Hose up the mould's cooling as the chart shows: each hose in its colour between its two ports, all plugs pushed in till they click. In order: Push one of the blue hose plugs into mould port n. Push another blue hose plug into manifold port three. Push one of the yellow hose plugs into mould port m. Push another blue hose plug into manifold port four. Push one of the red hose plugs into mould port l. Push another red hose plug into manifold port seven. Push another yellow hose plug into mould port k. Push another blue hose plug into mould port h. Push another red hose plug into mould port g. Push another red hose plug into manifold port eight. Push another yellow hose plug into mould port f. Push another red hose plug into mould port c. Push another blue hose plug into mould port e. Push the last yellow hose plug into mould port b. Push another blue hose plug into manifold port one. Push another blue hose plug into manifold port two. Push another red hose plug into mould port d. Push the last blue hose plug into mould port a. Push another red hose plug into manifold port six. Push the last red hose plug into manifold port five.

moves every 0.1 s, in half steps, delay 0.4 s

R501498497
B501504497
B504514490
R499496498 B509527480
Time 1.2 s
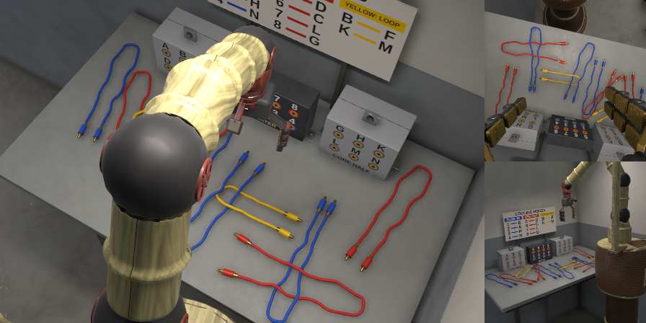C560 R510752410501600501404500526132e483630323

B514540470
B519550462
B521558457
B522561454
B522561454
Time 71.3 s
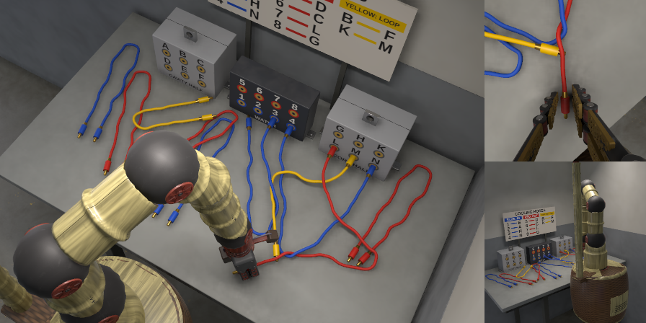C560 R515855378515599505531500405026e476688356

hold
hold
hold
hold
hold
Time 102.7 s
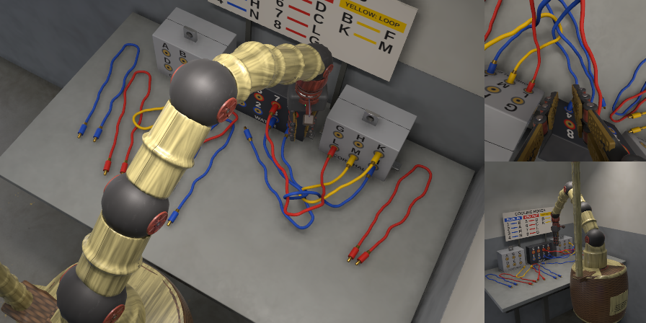C560 R548817458500600500400500500026e490690391

R420554544500476500500
R436566538501480502500
R459574522501488502500
R476576511501492502500
R492560503
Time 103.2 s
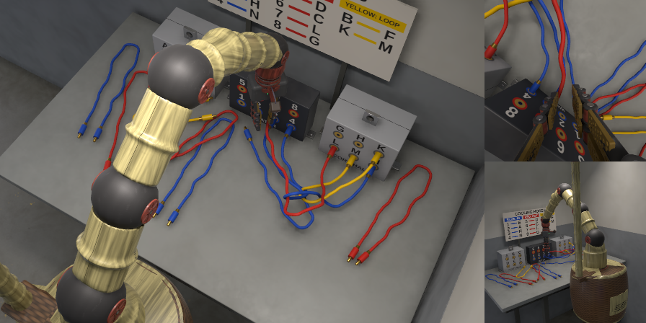C560 R523826474501600500404501473026e480692401

R499536496
R501516492
Re509510515
hold
Re508508514
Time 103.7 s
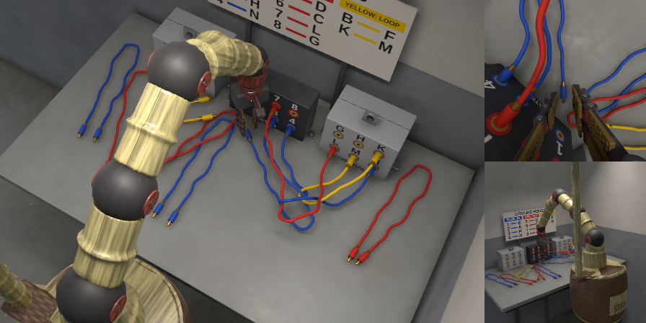C560 R515843479501600499406500465026e478701410

Re510508513
hold
hold
hold
R500496497
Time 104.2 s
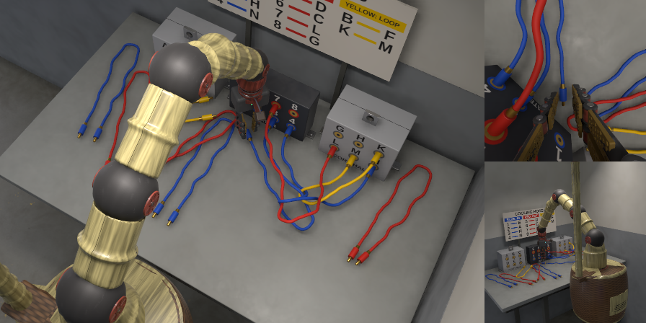C560 R515844478501600500406501465026e479702410

hold
R505498496
hold
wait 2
R500508497501502502500
R503522498
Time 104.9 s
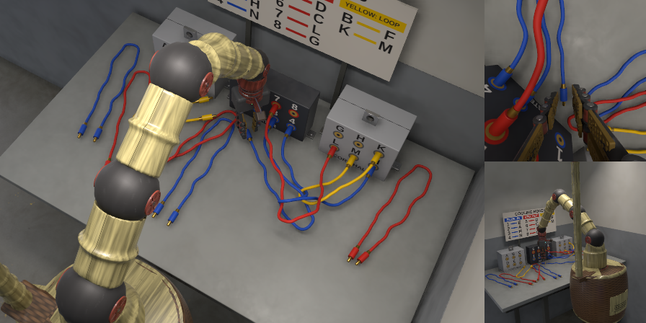C560 R516844478501600500406501465026e479702411

R505536496498502501500
R506538498500502500500
R502536496
R500526497
R499516498
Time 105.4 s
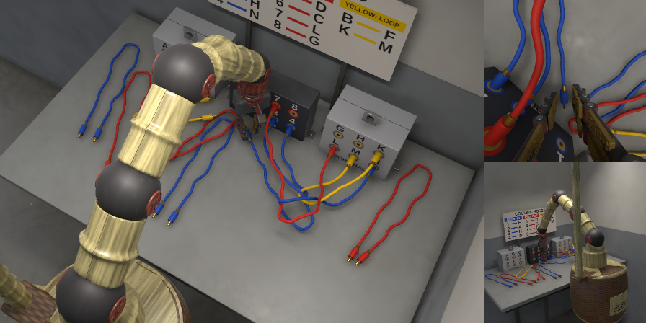C560 R516847478500600500406500466026e480704411

R500512497
hold
R500502497
hold
R499502496498500501490
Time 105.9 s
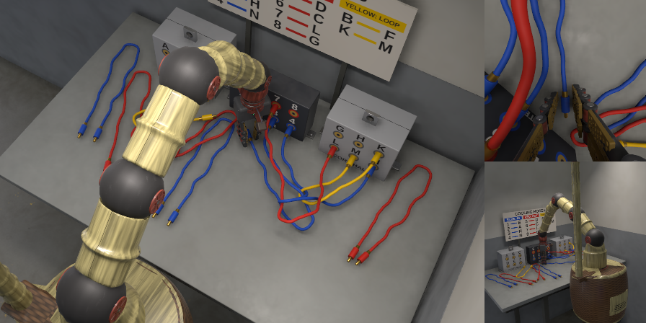C560 R516855478500600500406500467026e482709414

R499502496498500501490
R499502496500500500490
hold
R499502496500500500477
hold
hold
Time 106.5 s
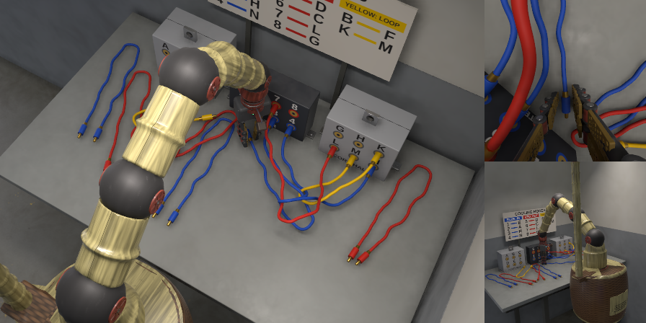C560 R517856478500600500406500467026e482710415

hold
hold
hold
hold
hold
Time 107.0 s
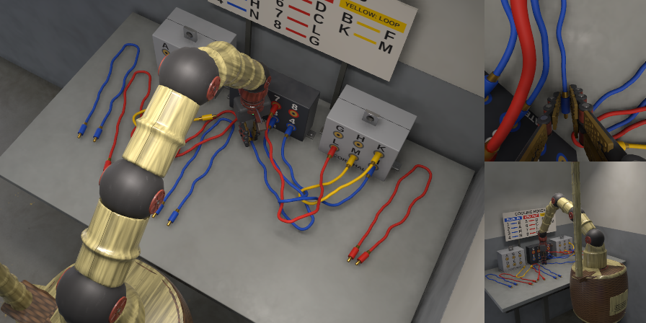C560 R517856478500600500406501467016e482709415

hold
hold
R499478496500500503500
R499450496500502503500
R498412494505506503500
R495390487511512504500
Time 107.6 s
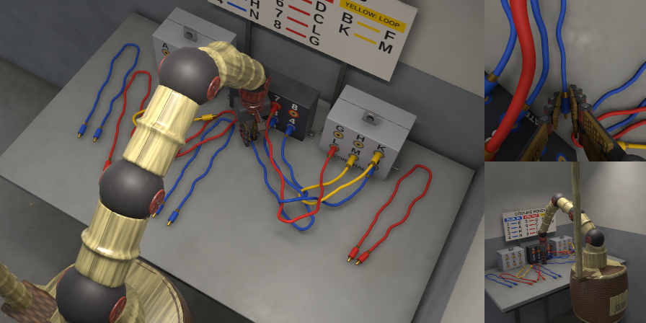C560 R517856478500600500406500467015e482710415

R497380480516520505500
R503384472519526505500
R524396459518532504500
R545410447512534503500
R568430437507534502500
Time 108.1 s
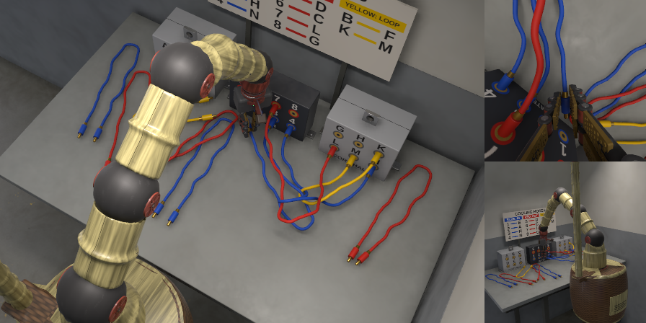C560 R516839477498600506404500472015e480699408

R582450433501532502500
R592468433498530501500
R598476437497528500500
R600486437499526498500
R600492440499522498500
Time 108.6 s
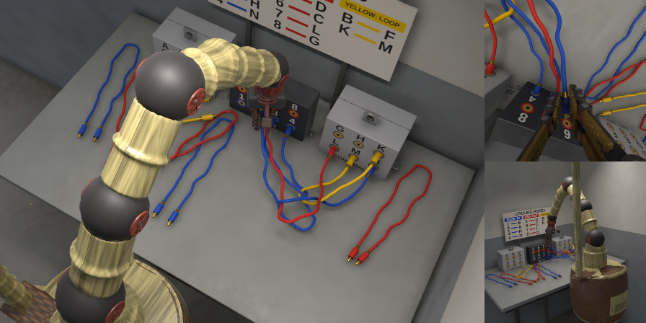C560 R525817465499598518400500499015e478682388

R601496441499522498500
R604496444497524500500
R606498448494528499500
R606504453492530499500
R592528469487528503500
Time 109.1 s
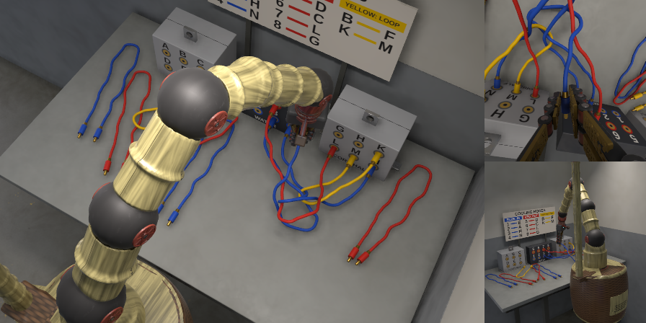C560 R550813449502598518402499522015e486681380

R575554485482524506500
R546570504482514506500
R524566517485506504500
R509546521491500502500
R506522521494498499500
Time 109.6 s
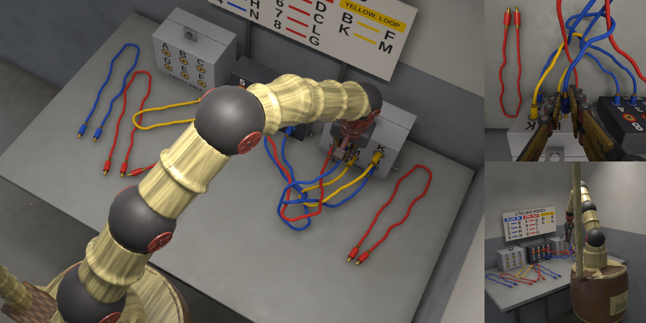C560 R576816438503599510410498545015e500689378

R505504513499498498500
hold
hold
hold
hold
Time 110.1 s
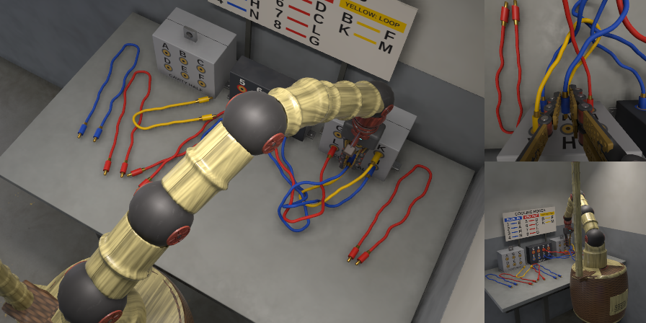C560 R582829442499600500413499549015e510705387

hold
R494496502
hold
hold
hold
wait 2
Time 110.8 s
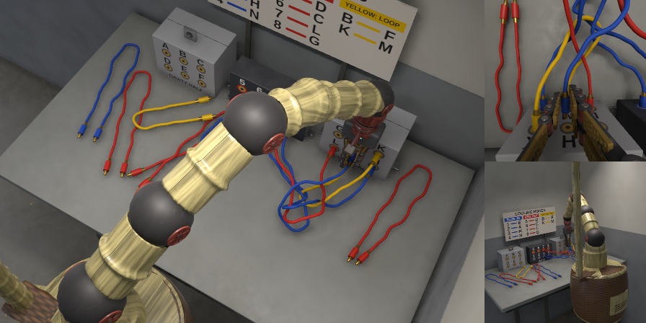C560 R582829443499600500413499549015e511706388

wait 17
R502492509
R505488516499498498500
R506490518
R504494515
R503496510
R502496506
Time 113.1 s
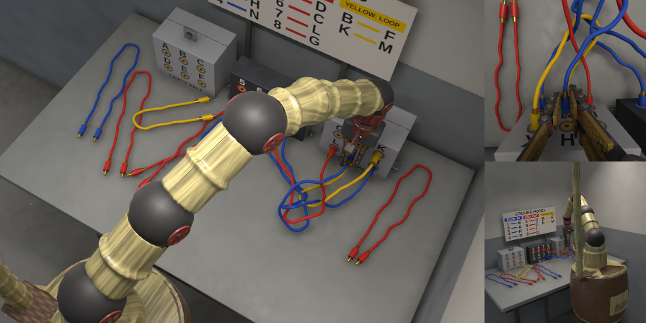C560 R582829444499600500413499549015e511706388

R502496506
R502494506
hold
R500498503
hold
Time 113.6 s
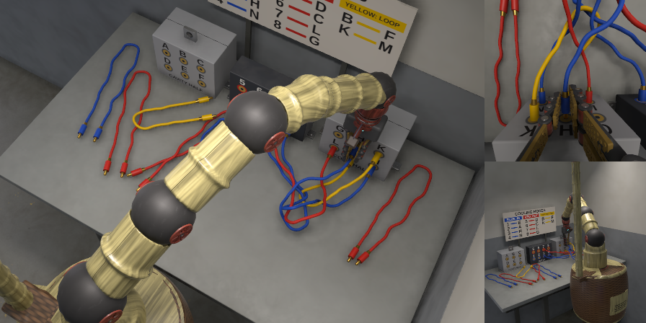C560 R584828447500600499412500548015e511709390

hold
R503496508
R507496515
R511494524
R514492527
R513492526
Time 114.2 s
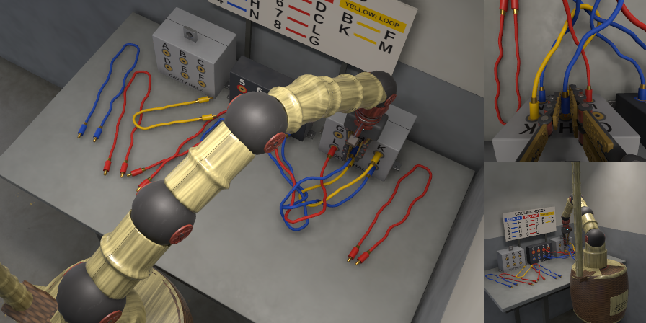C560 R584828448500600499412500548015e512710391

R508492517
R502494506506500495500
R498496497
R496496495
R496496495
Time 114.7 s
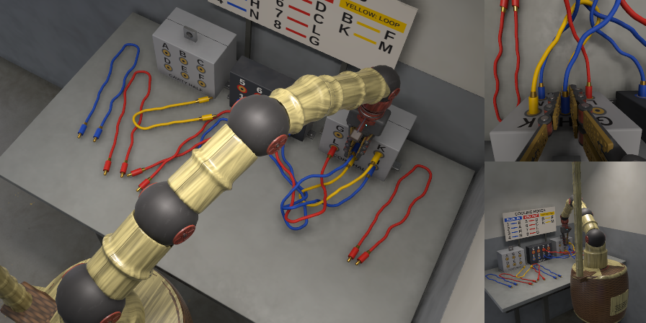C560 R586828451498600497412500548015e513714393

hold
hold
R496496498502500499511
hold
hold
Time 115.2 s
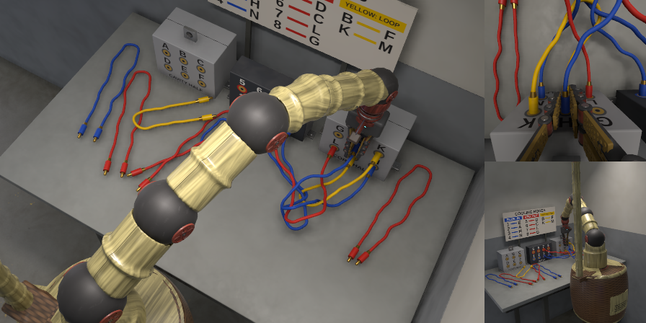C560 R586828450500600499412500548015e512711392

hold
R498496497500500500500
hold
hold
hold
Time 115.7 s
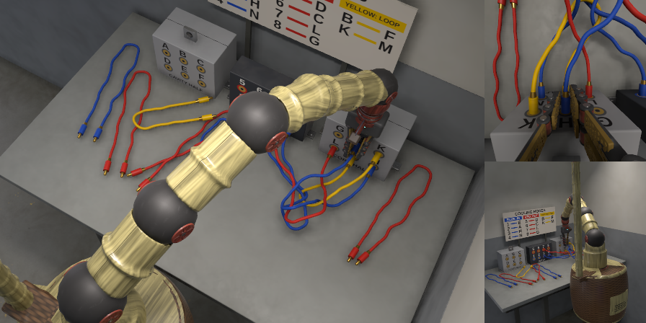C560 R586828450500600500412500548021e512711391

R494474499
R491450495
R483426475499500498500
R468424449
R455440423
R447468407498502501500
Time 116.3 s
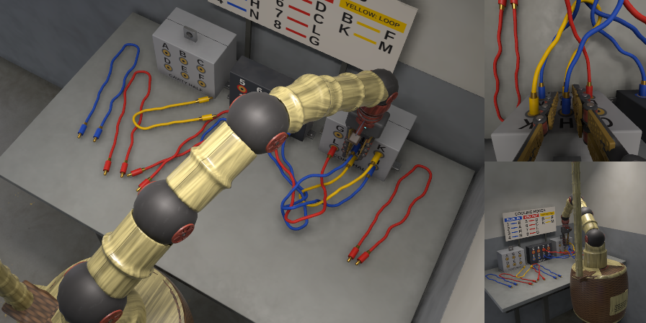C560 R586828450500600500412500548026e512710391

R450492400500522503500
R459502402498544501500
R476506417498568501500
R490508432498584501500
R501510446498592501500
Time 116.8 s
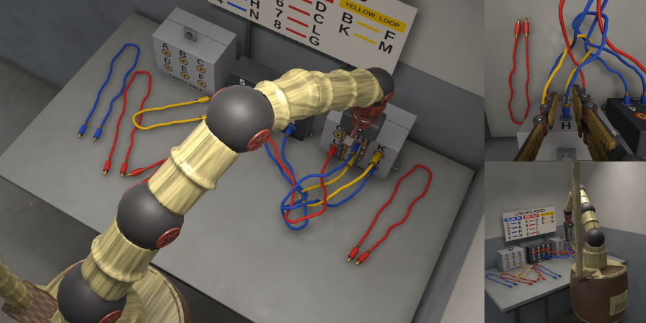C560 R579814439501600500412501548026e503693381

R507510454498594501500
R510508461499594498500
R510508464499594498500
R510508467499592498500
R513508467500592500500
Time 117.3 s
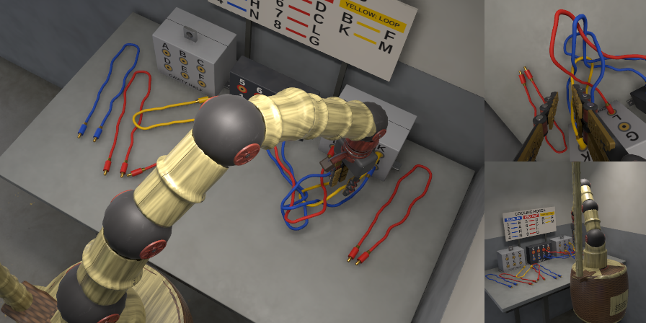C560 R573816417500600500454500589026e500686371

R514508469500592500500
R515510471500594500500
R516512472499594498500
R516512472499592498500
R513514472499592498500
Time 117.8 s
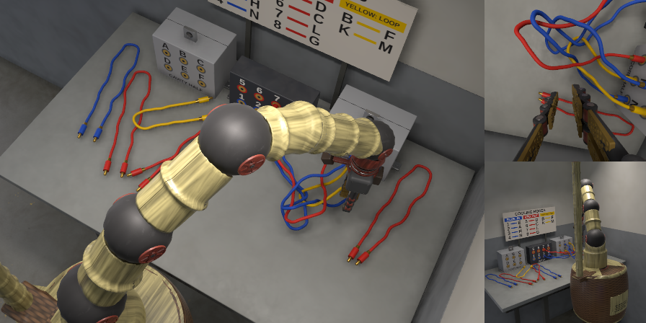C560 R576818409500600500525500597026e503686367

R513518472500594500500
R513522472500594500500
R516526472499592498500
R515536471499592498500
R513548472499588498500
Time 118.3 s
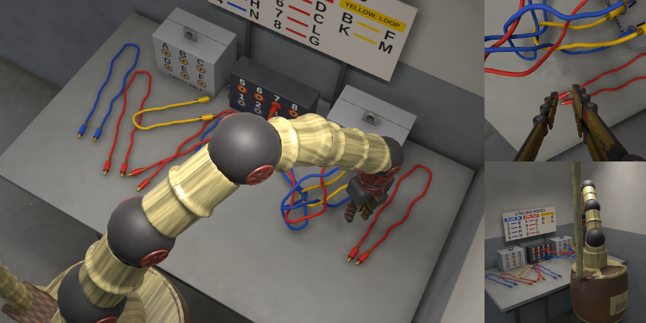C560 R581822401500600500588500548026e506688364

R510560480499568498500
R507562487499544498500
R501554494500520500500
R498536497
R496516498
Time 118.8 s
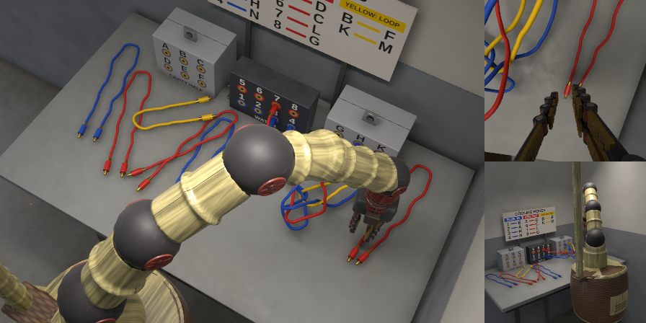C560 R585830394500600500595500470026e512694363

R496502498500500497500
R497496500
Re515502509
hold
hold
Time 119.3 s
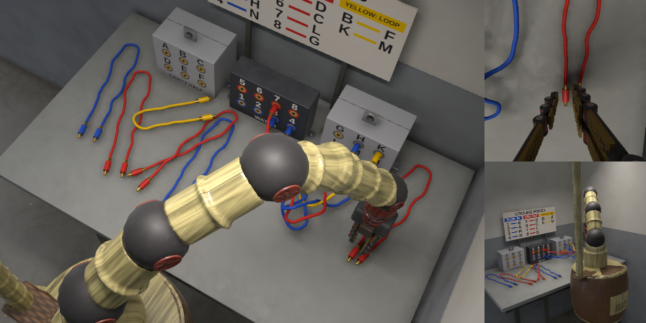C560 R587844392499600500583500445026e517701364

hold
R506504511500502500497
R513514523501504502500
R519526531501504502500
R521534530500504500500
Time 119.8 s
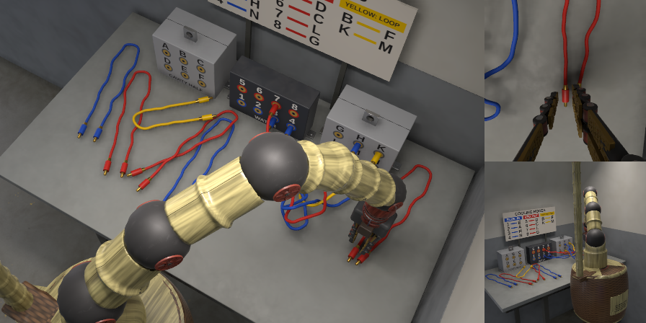C560 R587844392500600500583500445026e518700364

R516534520
R507530512
R501520504
R496514498
R490506490
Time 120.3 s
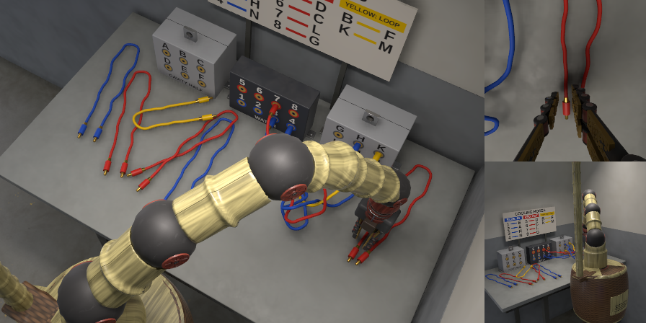C560 R591849397499600500582501443023e522707367

R482500481
R480496475
R479496473
R480496475
R482496476
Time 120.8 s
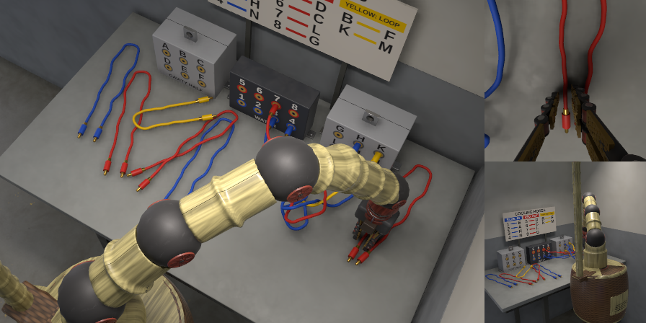C560 R592855399500600500582500442023e524711369

R488496484
hold
hold
hold
R489500493
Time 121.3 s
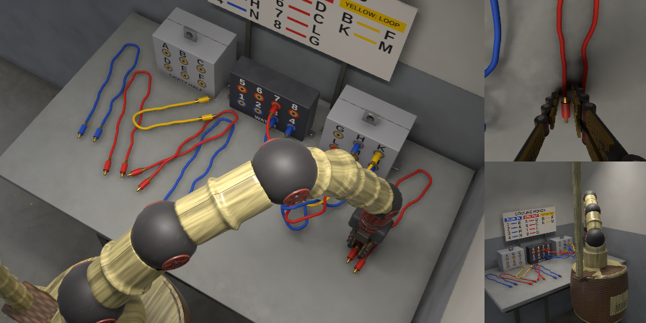C560 R588855393500600500582500442023e522708366

R485502487500502500477
R485502487
hold
hold
hold
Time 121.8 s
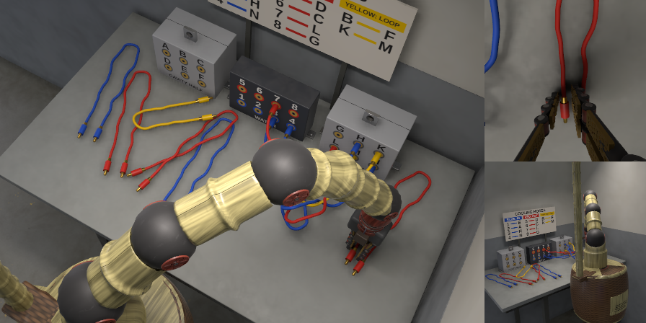C560 R587856392500600500582500442023e522707365

hold
hold
hold
hold
hold
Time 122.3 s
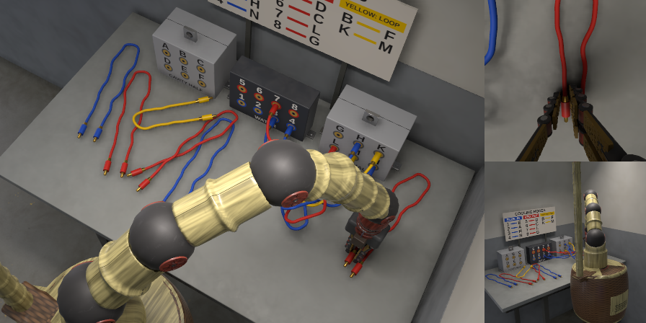C560 R585856390500600500581500442016e522706365

R494502499
R493494501
R490480503501500502500
R489480506
R489496506
R491512505500500500510
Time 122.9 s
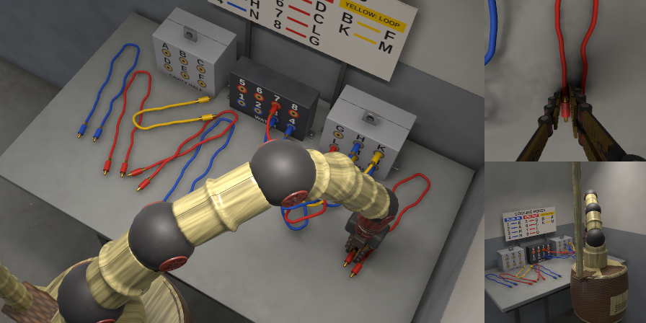C560 R585856390500600500581500442015e522706365

R496510501500500500508
R500498500
hold
hold
hold
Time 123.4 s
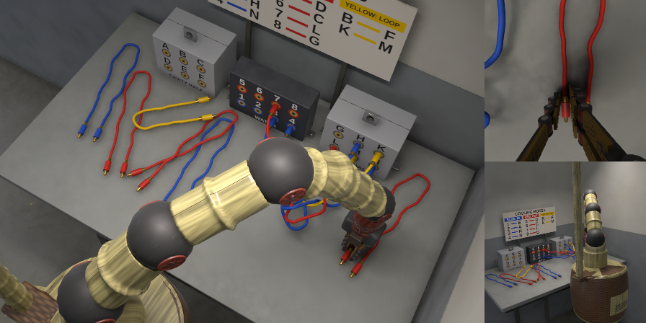C560 R583856391499600500581501442014e521706365

hold
hold
R498498497
R494500492
R493502491
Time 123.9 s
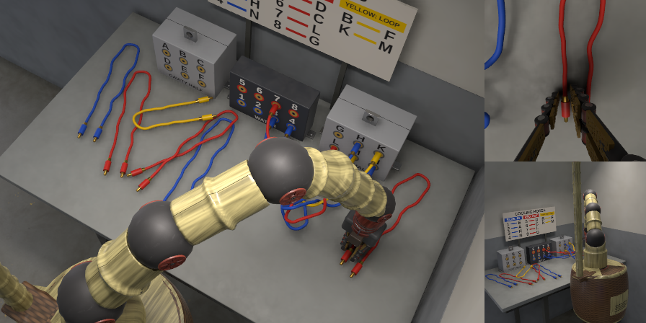C560 R583856391499600501581501442022e521706365

R491504492
hold
hold
R494506495500500503477
hold
hold
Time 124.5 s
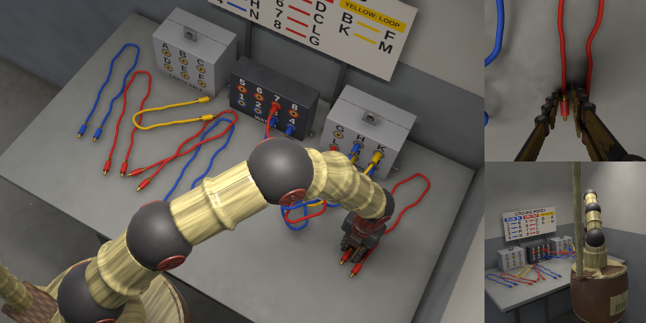C560 R583856390500600501581500442022e521705365

hold
hold
R492504499
hold
hold
hold
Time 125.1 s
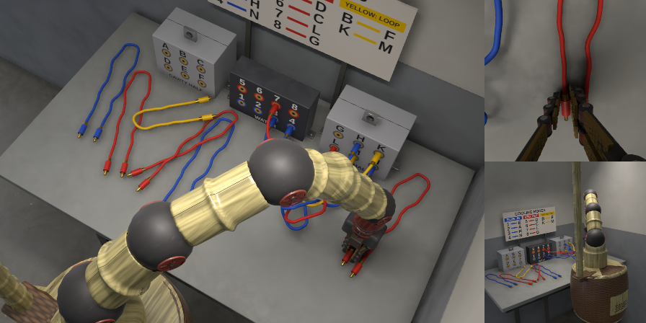C560 R583856390500600501581501442016e521706364

hold
R492480499497500502500
R492454499495500504500
R497414500492500506500
R496390498489498509500
R498376501489494509500
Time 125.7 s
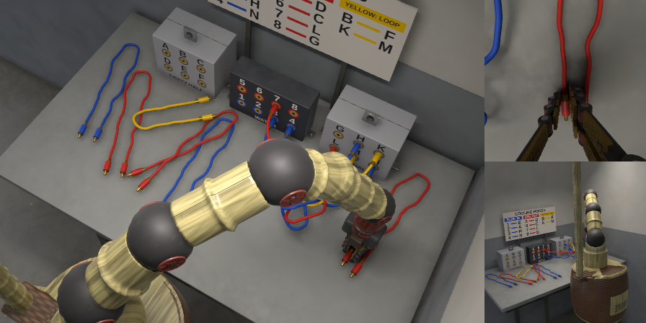C560 R583856390500600501581501442015e521706365

R496380505489488509500
R494390518489466506500
R487404533491440505500
R483428544492422503500
R481450548496418501500
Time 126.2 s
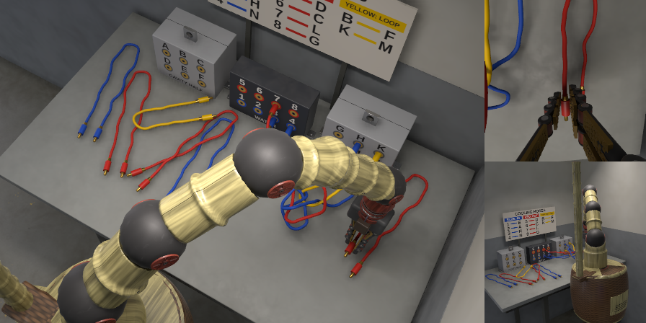C560 R582836390495600494582501443015e514696364

R481470548498416501500
R483480546501416502500
R481488548503416500500
R480492546504416502500
R480492549506414501500
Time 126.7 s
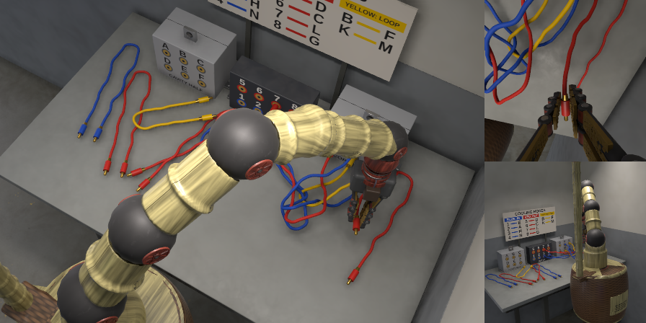C560 R580816397497599485598500482015e504688368

R480494549504414502500
R480498549504416502500
R481496550504416502500
R480496549504414502500
R480496546504414502500
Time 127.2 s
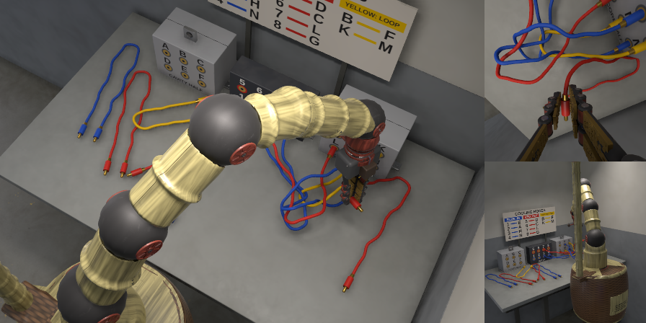C560 R576813409507599487585501553015e498684371

R479498547502416503500
R481498550502416503500
R481500550502414503500
R481502550502414503500
R481504550500416503500
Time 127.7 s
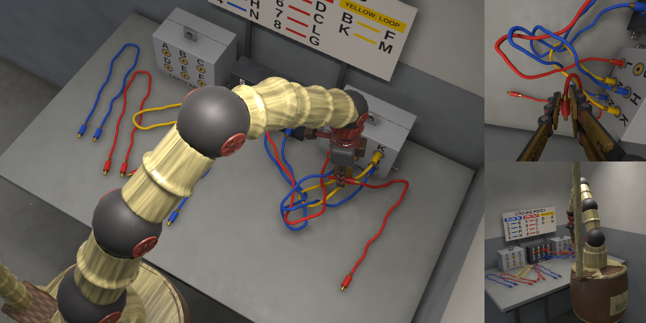C560 R571813423513599498520500598015e494683373

R481510550500416503500
R482524552496418505500
R487542551495424506500
R496556544491450507500
R505562532491480507500
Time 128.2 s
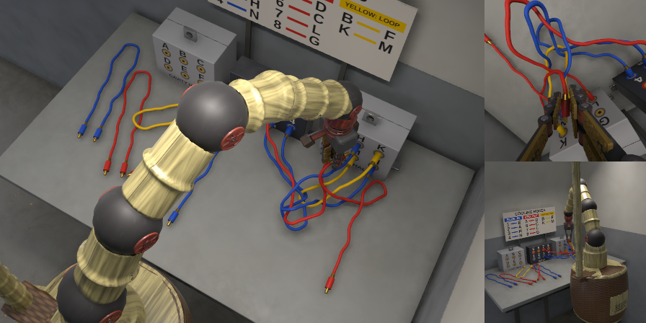C560 R567814436509599506448500586015e494685377

R508546524494498505500
R510524520
R507504512
R500498503502500499500
hold
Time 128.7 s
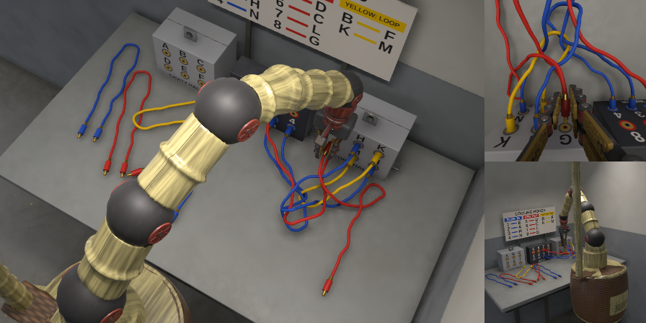C560 R566824447501600503413500549015e500697388

R497496500500500500500
hold
hold
hold
hold
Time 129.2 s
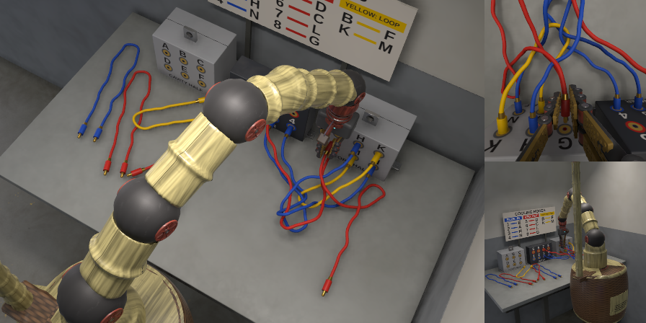C560 R567829450500600501413499549015e502701391

hold
hold
R505494506492498503500
R513492513485494507500
R514494517
R508498514494498502500
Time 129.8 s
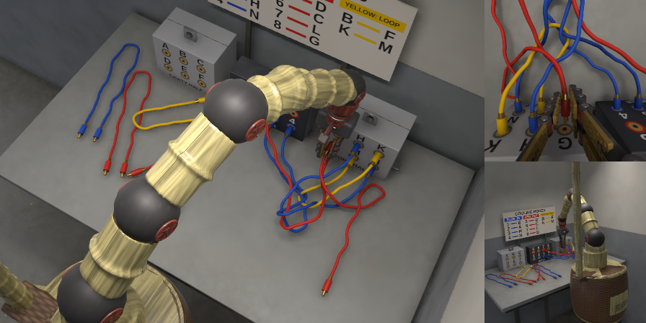C560 R567829450500600500413499549015e503701391

R503496510
R501494507
R499496506
R501498507
hold
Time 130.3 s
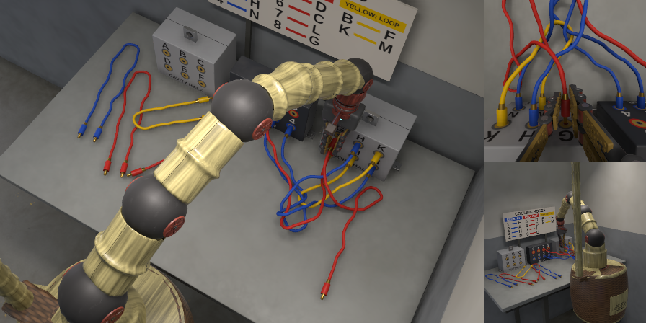C560 R570829453496600493412500547015e505708395

hold
hold
hold
R502496509
R503496510
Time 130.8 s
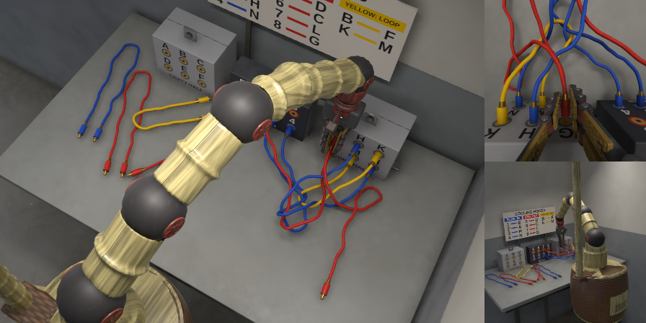C560 R571828454496600492412500547015e506709396

R504496512
hold
hold
hold
hold
